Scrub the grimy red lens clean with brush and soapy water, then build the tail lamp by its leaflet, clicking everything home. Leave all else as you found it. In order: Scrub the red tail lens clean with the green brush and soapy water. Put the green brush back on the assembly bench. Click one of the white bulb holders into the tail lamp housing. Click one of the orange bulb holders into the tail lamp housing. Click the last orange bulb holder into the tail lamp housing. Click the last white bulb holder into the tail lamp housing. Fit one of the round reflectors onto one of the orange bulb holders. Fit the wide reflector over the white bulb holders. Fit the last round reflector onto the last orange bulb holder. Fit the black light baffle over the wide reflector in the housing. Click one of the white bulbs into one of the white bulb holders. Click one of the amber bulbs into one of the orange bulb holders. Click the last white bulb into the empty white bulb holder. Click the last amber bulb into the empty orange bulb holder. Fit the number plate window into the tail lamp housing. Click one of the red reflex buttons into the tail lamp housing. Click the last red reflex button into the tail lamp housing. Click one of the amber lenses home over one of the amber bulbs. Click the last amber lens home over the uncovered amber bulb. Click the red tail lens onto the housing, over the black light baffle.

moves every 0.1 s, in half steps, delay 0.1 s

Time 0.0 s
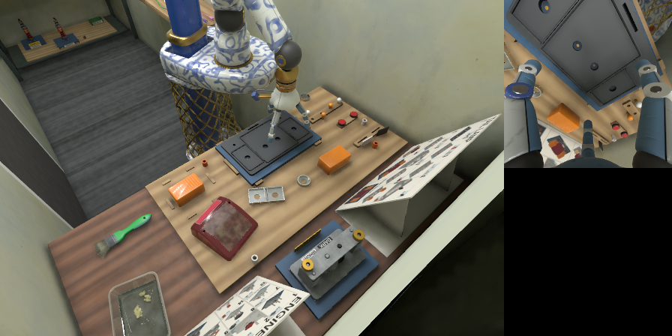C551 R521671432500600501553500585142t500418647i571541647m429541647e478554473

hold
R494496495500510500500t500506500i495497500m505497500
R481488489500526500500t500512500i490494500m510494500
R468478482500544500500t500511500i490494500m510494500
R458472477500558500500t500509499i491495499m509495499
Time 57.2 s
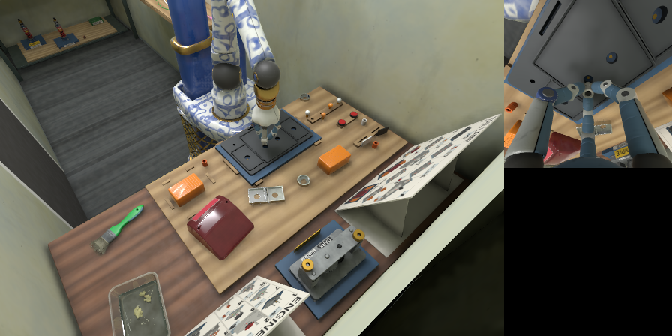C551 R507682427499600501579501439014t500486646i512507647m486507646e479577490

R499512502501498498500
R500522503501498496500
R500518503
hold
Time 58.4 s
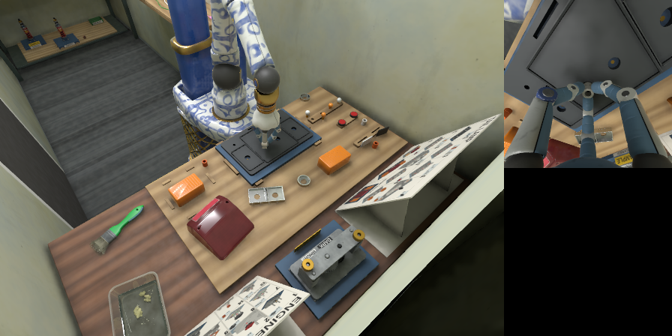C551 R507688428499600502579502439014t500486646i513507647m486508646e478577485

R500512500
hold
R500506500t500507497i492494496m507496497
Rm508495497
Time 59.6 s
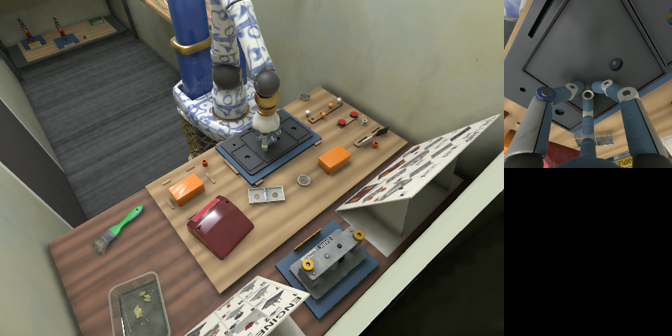C551 R507689428499600502580502439018t500483646i514508647m485508646e478578484

Ri503502500
Ri503502500
Rt500499500
R500496500
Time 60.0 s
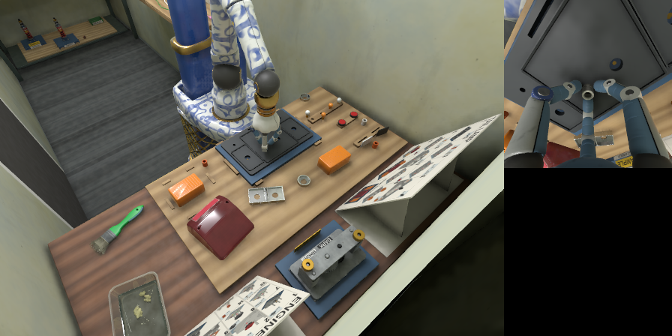C551 R507689428499600502579502439024t500480647i517510647m483510646e478578484

R500478500t500499500
R500464500
R500472500
R500490500m499500501
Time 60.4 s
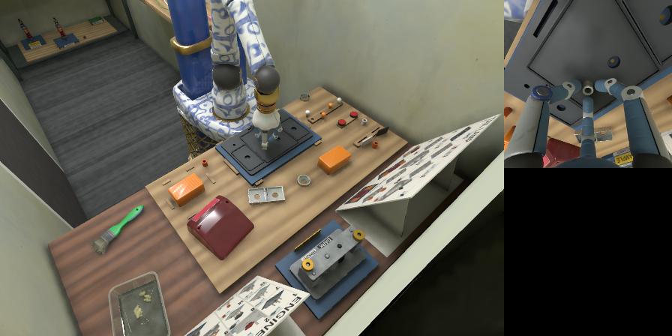C551 R507684428500600502579501439026t500479647i518510647m482510646e478577488

R500498500
hold
Rt500503500i497499500m503499500
Rt500508500i496498500m505497500
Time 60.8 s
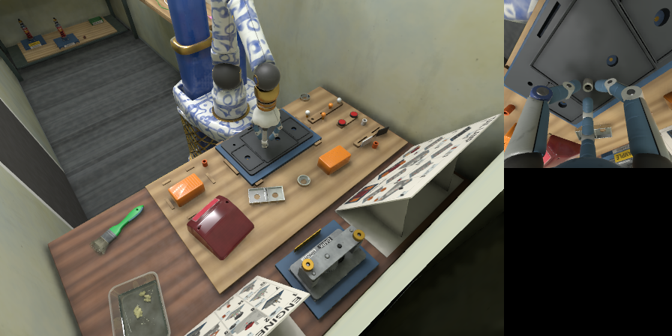C551 R507684428500600502579501439025t500479647i518510647m482510647e478577488

Rt500505500i496498500m505497500
Rt500505500i496497500m505497500
Rt500504500i495497500m505497500
hold
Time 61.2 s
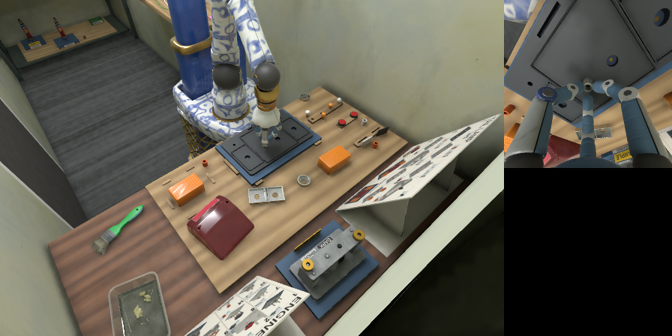C551 R507684428500600502579501439013t500486647i513507647m488507647e478577488

Rt500507497i491495495m510495495
Rt500501500i498499500m501499500
R500502500
R498508499
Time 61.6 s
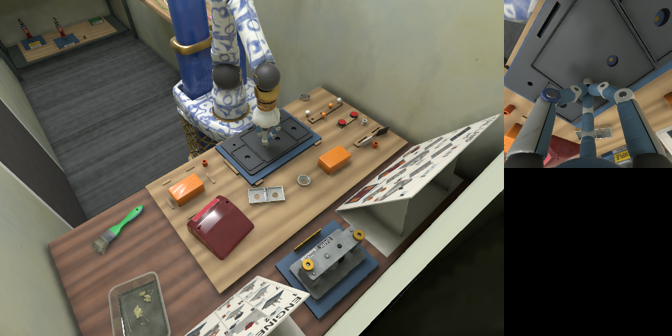C551 R507684428500600502579501439003t500490646i508505645m492504646e478577488

R500516497498500499500m499501500
R500518497
R500522500
R499526502
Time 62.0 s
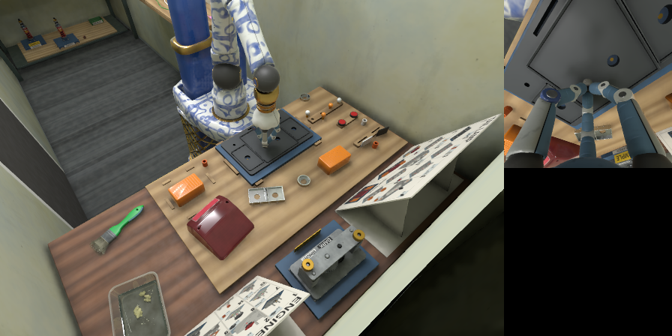C551 R507687427500600501580500439006t500489646i510506647m491505646e478577486

R499524502
R499524502m499501501
Ri499501500
Rt500505498i495499498m504499499
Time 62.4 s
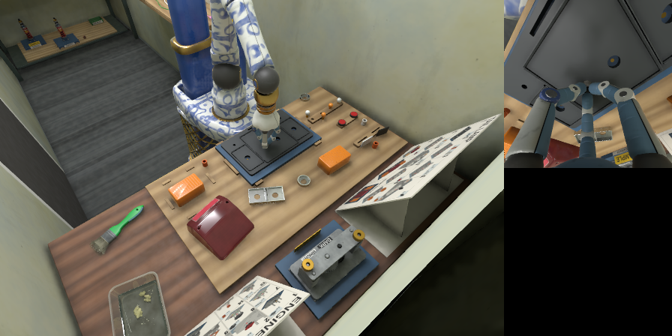C551 R507688427500600501580500439006t500488647i510504645m490504645e478577486

Rt500507497i493497497m507498497
R499518502
R499502502t500501499i496499499m503500499
R496484499t500493501i504504501m496505501
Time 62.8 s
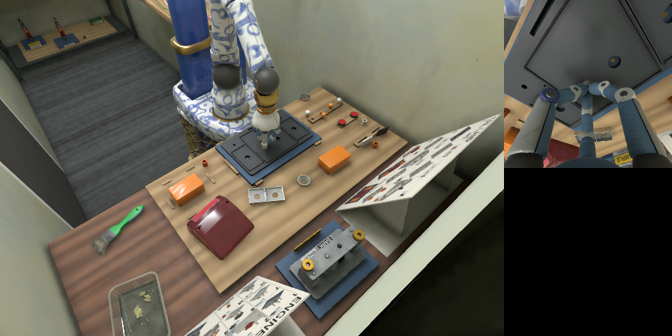C551 R507687427500600501580500439004t500491645i510504645m490504645e478578486

R484472495t500487501i510507501m490507501
R464470491m489507502
R434480482
R408490473t500497500
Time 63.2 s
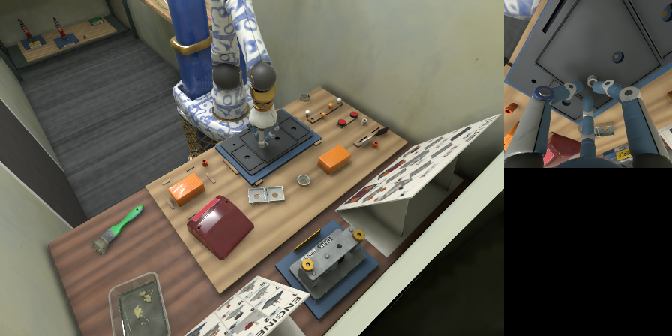C551 R500682425500600501580500439027t500478646i518511646m481511646e478577490

R393498470
R391500470
R391502470
R391504470
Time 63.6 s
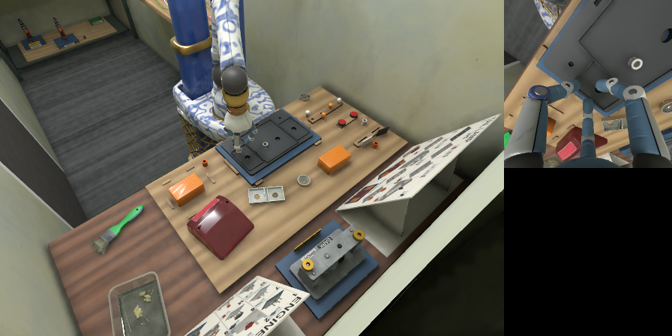C551 R480682420501600501579500439030t500477646i520511646m480511647e475577487

R391508470
R397514472
R422522478
R451528486
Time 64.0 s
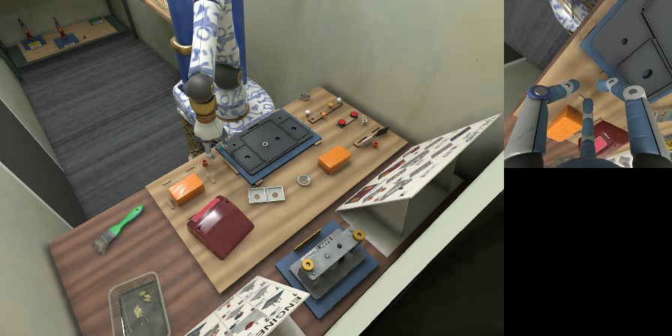C551 R459684414502600501579500439030t500477646i520511646m480511647e471578479

R476518492499498502500
R491508499
hold
R500500500
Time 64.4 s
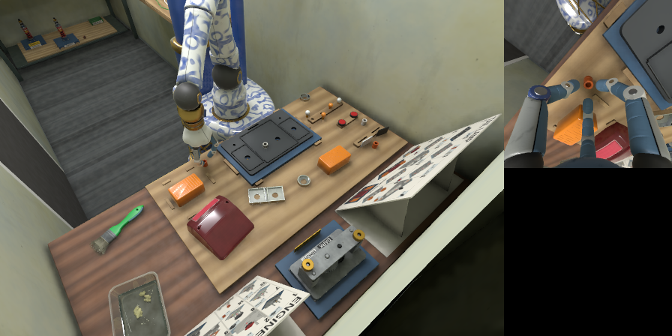C551 R454688412501600501580500440030t500477646i520511646m480511647e469578477

hold
hold
R501512498
R502524497502502501500
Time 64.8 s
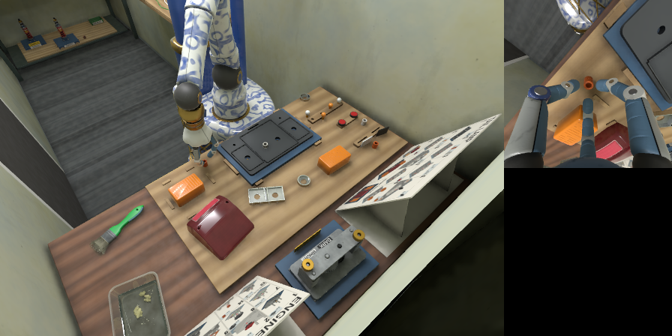C551 R454688412501600501580500440030t500477646i520511646m480511647e469579476

R501528498
R500522500
R500512500
hold
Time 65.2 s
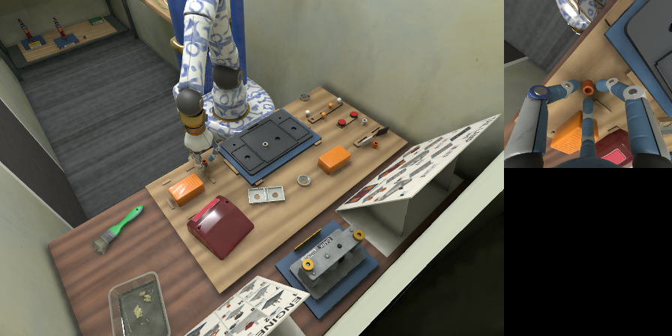C551 R454693412500600502579501439030t500477646i520511646m480511647e468579473

hold
hold
Rt500505500i497498500m504498500
hold
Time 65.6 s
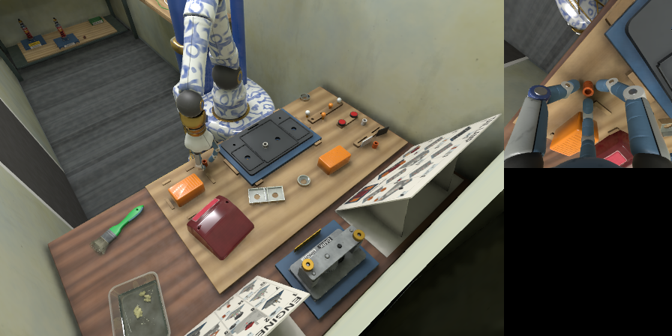C551 R454693412500600502579501439029t500478646i519511646m480511647e468579473

Ri497498500m505497500
Rt500505500i496498500m505497500
Rm505497500
Rt500504500i496498500m505497500
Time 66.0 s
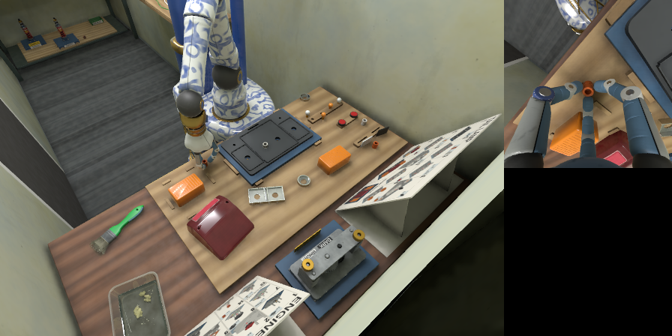C551 R454693412500600502579501439018t500484646i516509646m486508647e468579473

Rt500505500i496498500m505497500
Rt500502499i497498499m504498498
Rt500505497i493496496m508496495
R500502500t500507496i490494494m510494493
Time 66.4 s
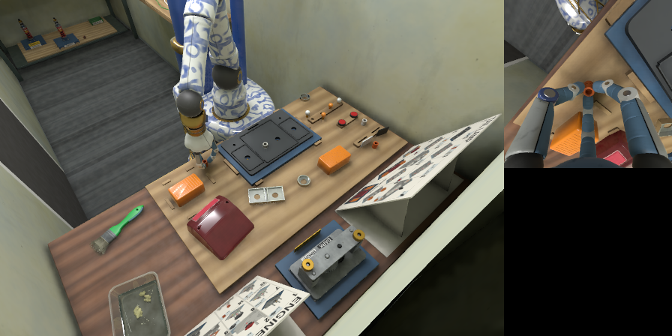C551 R454693412500600502579501439014t500485647i515508647m488507647e468579473

R504488501500498500500
R509464501500494500500i491495495m508495495
R530450502500482500500m508496496
R562452503500462500500
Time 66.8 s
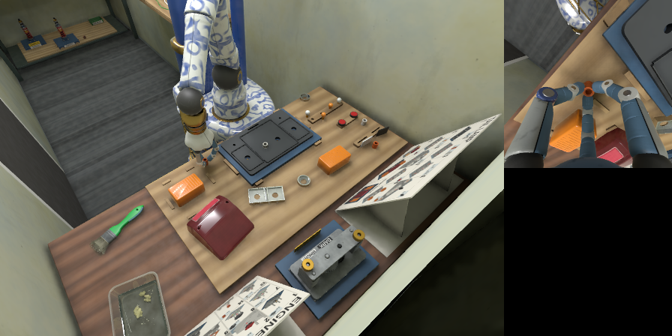C551 R456688412500600501581501442013t500486646i514508646m488506646e470578477

R588464504500448500500
R600482505500440500500
R601496507500438500500
R600502505500438497500
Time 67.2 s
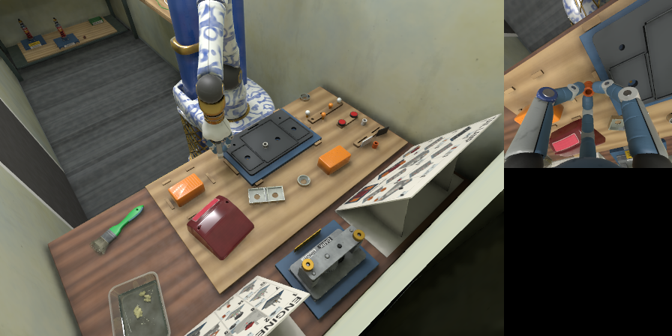C551 R477682413499600501598501483013t500486646i514508646m488506646e474578482

R585508505500448497500
R565516502501462498500
R540516502501476498500
R516508502
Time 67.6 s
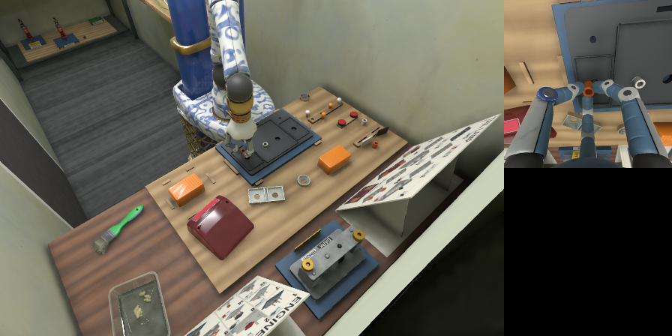C551 R491685414499600501599501512013t500486646i514508646m488506646e475578480

R504502501
hold
hold
R497506500502500501500m509497496
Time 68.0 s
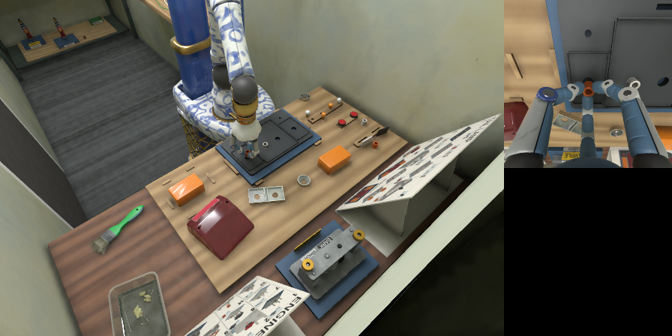C551 R492685414500600501599500513013t500486646i514508646m488506646e475578480

R496512502
R498512499500500503500
R502510497
R502512497
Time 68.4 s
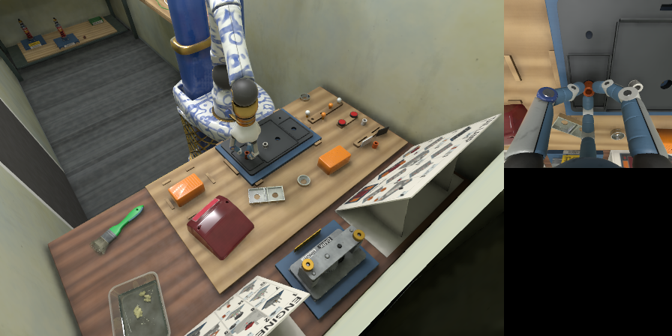C551 R491687414498600502599501513013t500486646i514508646m488507646e475578478

R500512500
R499510502
hold
hold
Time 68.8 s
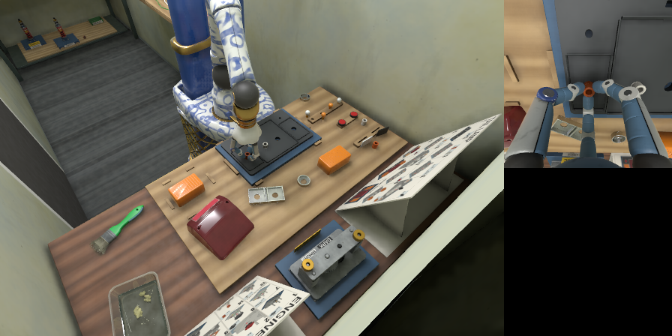C551 R491689414498600502599502513013t500486646i515508646m489507646e475578477

hold
Rt500503498i495497498m504498498
Rt500501500i499500500m501500500
Rt500499500i501500500m499500500
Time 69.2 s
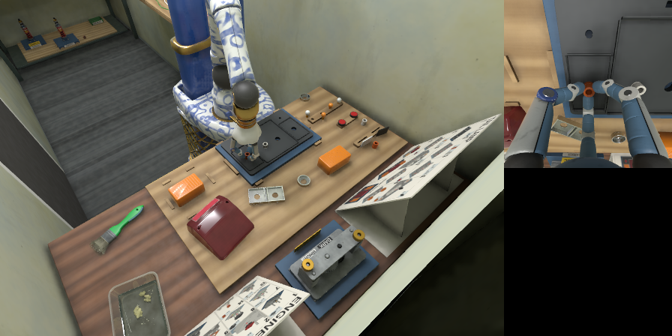C551 R491689414498600502599502513014t500486646i515508646m489507646e475578477

Rt500498500i501501500m499501500
Rt500498500i502501500m498501500
Rt500497500i502501500m497502500
Rt500497500i503502500m497502500
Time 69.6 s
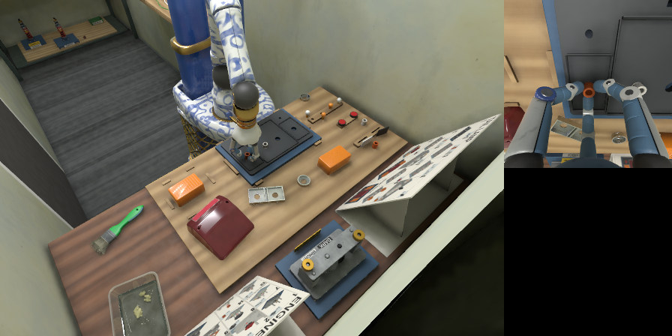C551 R491689414498600502599502513018t500484646i517509646m487508646e475578477

Rt500497500i502501500m496502500
Rt500497500i500501500
Rm497501500
R500490500
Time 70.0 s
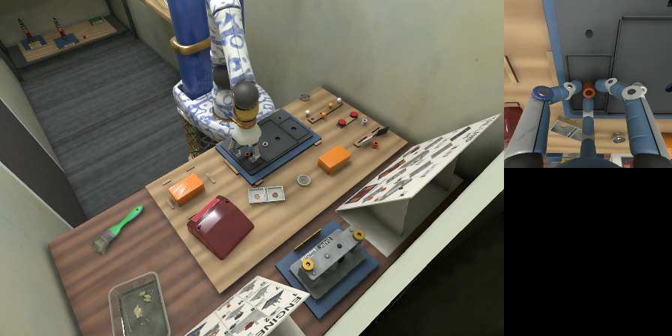C551 R491689414498600502599502513025t500480646i519510646m483510646e475578477

R500472500
R500468500
R500482500
hold
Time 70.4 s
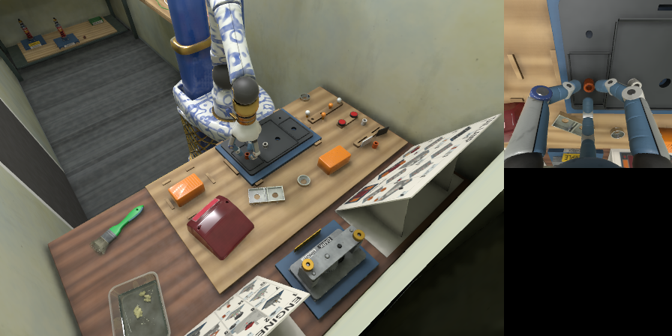C551 R491684414498600502599502513026t500479646i518511646m482510646e476578480

hold
hold
Rt500505500i496497500m504498500
Rt500510500i492495500m509495500
